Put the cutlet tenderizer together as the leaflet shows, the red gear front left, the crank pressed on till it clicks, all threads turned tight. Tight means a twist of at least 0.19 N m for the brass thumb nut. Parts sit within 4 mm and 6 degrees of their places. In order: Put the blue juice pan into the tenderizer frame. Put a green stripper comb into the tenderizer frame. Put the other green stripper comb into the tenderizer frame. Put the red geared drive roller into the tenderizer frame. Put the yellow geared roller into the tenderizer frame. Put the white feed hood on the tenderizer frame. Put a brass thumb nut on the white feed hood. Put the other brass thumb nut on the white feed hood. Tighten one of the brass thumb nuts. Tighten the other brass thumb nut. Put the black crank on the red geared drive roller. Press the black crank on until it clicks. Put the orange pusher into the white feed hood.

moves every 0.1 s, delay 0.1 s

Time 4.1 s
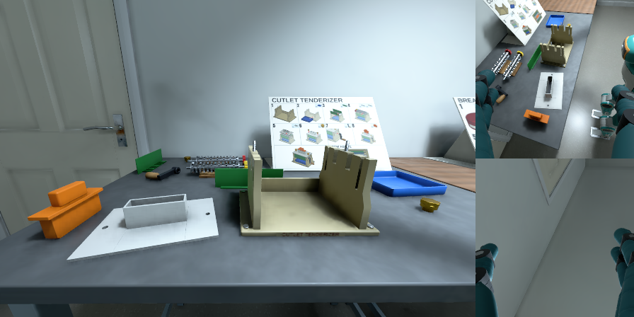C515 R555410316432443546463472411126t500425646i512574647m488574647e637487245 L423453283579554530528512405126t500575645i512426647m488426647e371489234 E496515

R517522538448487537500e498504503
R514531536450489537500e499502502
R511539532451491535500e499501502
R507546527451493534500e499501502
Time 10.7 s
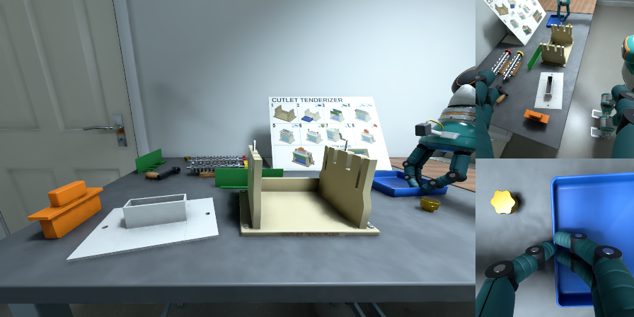C515 R613538336474597498490500600000t500493645i512507647m488507646e624491264 L423453283579554530528512405126t500575645i512426647m488426647e371489234 E496515

Rt500534475i500472483
hold
hold
R500490500
R500479500
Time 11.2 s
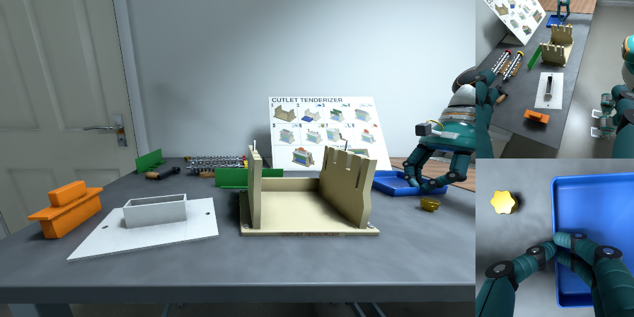C515 R613538336474597498490500600000t500493644i512507646m488507646e624491263 L423453283579554530528512405126t500575645i512426647m488426647e371489234 E496515

R499472500
R497470499
R493464498
R489459496e505475498
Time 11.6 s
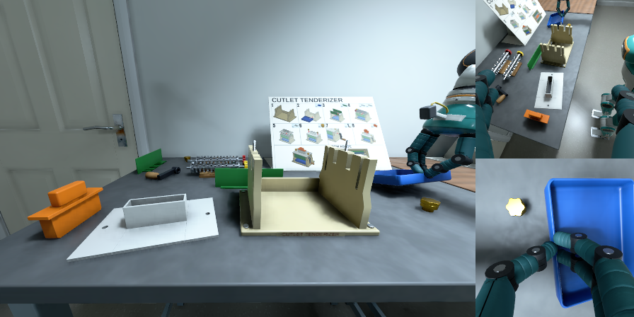C515 R613527336474597498490500600000t500494644i512507646m488507646e625486264 L423453283579554530528512405126t500575645i512426647m488426647e371489234 E496515

R485455494501501500500t500531478m500470482e508467496
R482453493t500529479i500476485m500469480e506467495
R475456490501501500500e504473495
R469462488502501500500e504478494
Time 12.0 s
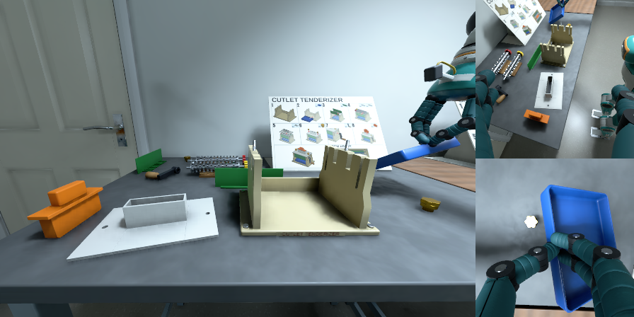C515 R607508334474597499491498600000t500497643i512504645m488508647e627474263 L423453283579554530528512405126t500575645i512426647m488426647e371489234 E496515

R462471485502501501500e505482492
R457479483502501501500
R453486482502502501500
R452490482503502501500
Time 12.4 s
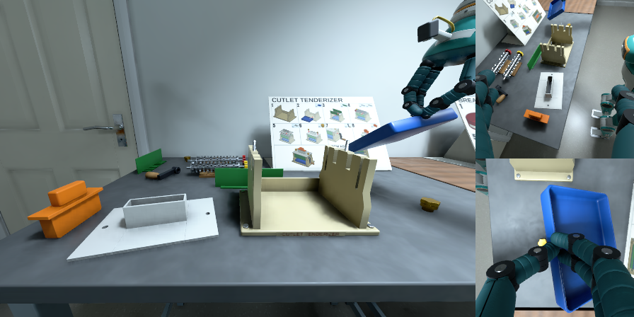C515 R591495328474597503493495600000t500497643i512504645m488508647e629466261 L423453283579554530528512405126t500575645i512426647m488426647e371489234 E496515

R451495482503501501500t500529480m500468479
R451498481503501501500
R451500481503502501500
R451502482502502501500i500473483m500470480
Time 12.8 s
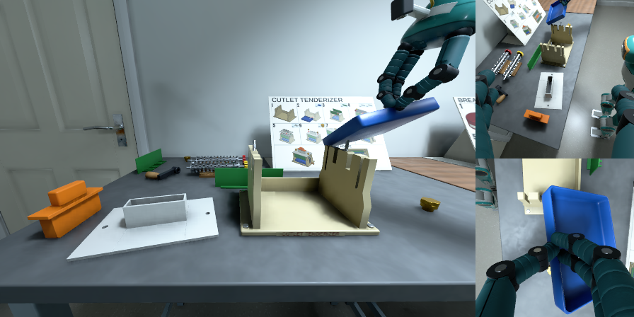C515 R570492320474596508495491599000t500496643i512505646m488507646e628467262 L423453283579554530528512405126t500575645i512426647m488426647e370489234 E496515

R451504482502501500500
R452505482503501500500t500528479i500479487m500474485e485501517
R454509482503501501500
R457514483502501501500
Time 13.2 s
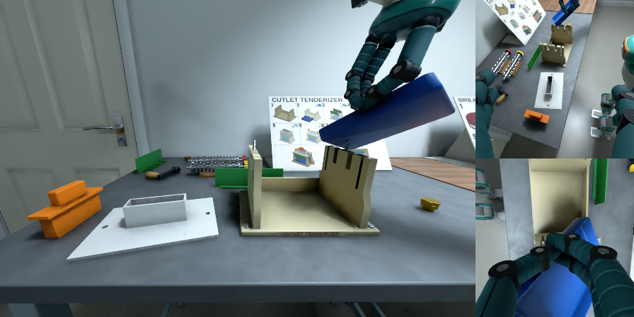C515 R549493312475596513498486599000t500499642i512499643m488504645e622467269 L423453283579554530528512405126t500575645i512426647m488426647e371489234 E496515

R466515487501501501500
R476513491
R488509496
R497503499
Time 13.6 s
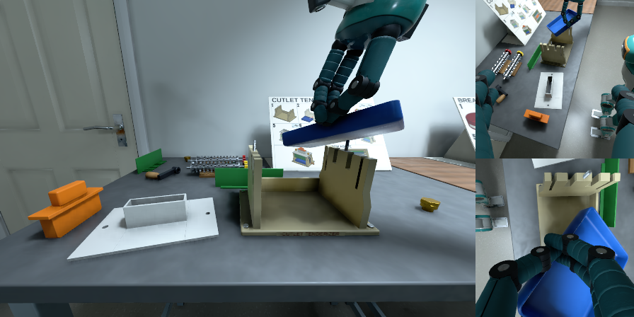C515 R534499306475595516500483599000t500500642i512497642m488506646e615470275 L423453283579554530528512405126t500575645i512426647m488426647e371489234 E496515

Rm500472483
hold
R500500500500500500500
R500500500502499498500
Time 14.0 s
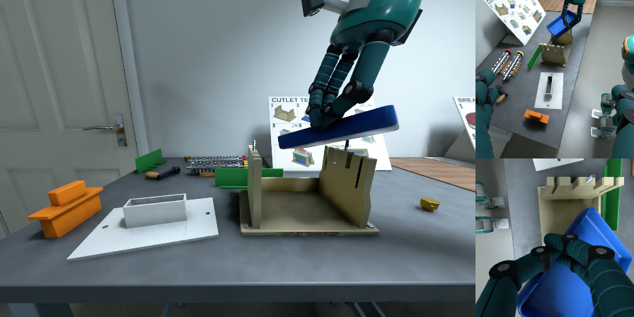C515 R533500306474595516499483599000t500499642i512497642m488506646e615471276 L423453283579554530528512405126t500575645i512426647m488426647e370489234 E496515

R500501499504498496500
R499501499507497494500
R499501499509496492500
R499500499510495490500
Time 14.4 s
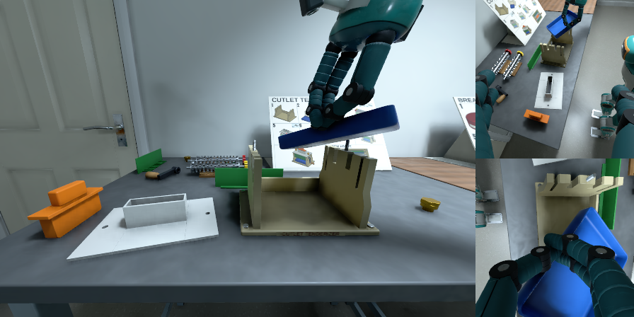C515 R533500306480596521496477597000t500500642i512497642m488506646e613469277 L423453283579554530528512405126t500575645i512426647m488426647e371489234 E496515

R499500499510495489500
R499499499511495489500
R499500498511495489500e490486505
R500500498510496490500e492481503
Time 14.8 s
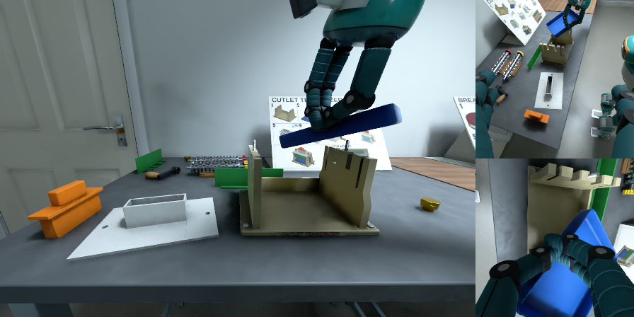C515 R533500306492593535484464592000t500500642i512497642m488506646e609466280 L423453283579554530528512405126t500575645i512426647m488426647e371489234 E496515

R500499499509496491500
R500500499507497493500e493490504
R499499500505497495500 L500500500
R500500500
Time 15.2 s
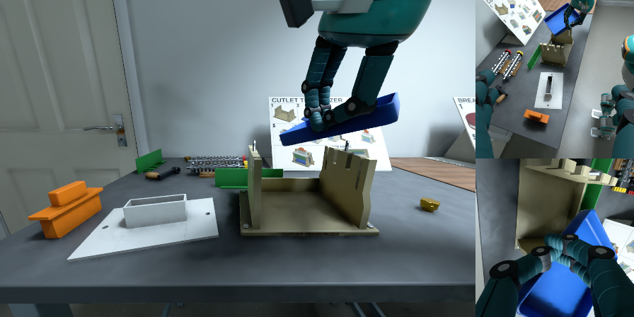C515 R533500305502588547473455585000t500500642i512497642m488506646e605460281 L423453283579554530528512405126t500575645i512426647m488426647e371489234 E496515

hold
hold
hold
R500500500499498500500
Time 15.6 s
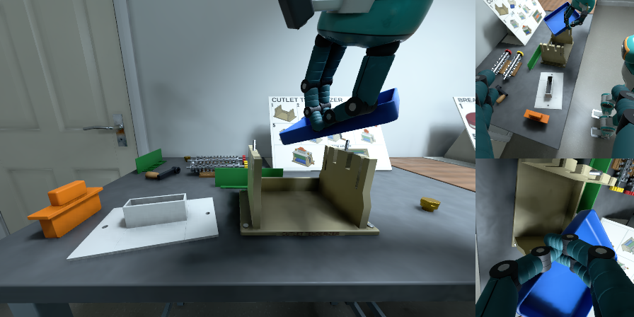C515 R533500305503587549471454584000t500500642i512497642m488506646e605460282 L423453283579554530528512405126t500575645i512426647m488426647e370489234 E496515

R500500500499495501500e507497495
R501500500498491501500
R501499500497488501500
R501500500496485502500
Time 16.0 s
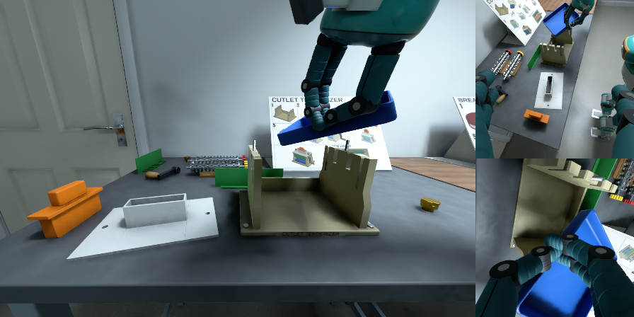C515 R533500305498588547464456582000t500500642i512497642m488506646e608459280 L423453283579554530528512405126t500575645i512426647m488426647e371489234 E496515

R502500501496484503500
R502500501496483503500
R502500501495483502500
R501500501495483502500
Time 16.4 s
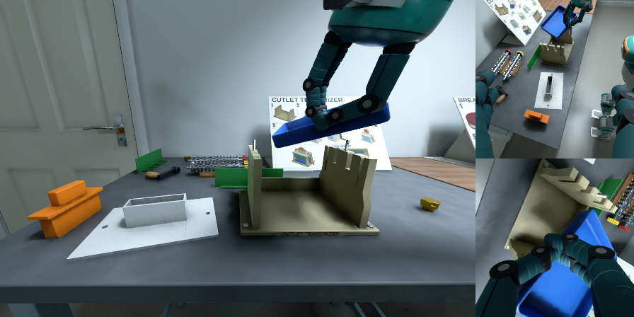C515 R533500305484591539446459573000t500500642i512497642m488506646e615461275 L423453283579554530528512405126t500575645i512426647m488426647e370489234 E496515

R501500501496483503500m500471482
R501500501496483503500
R501500501496484502500
R501500501496486501500
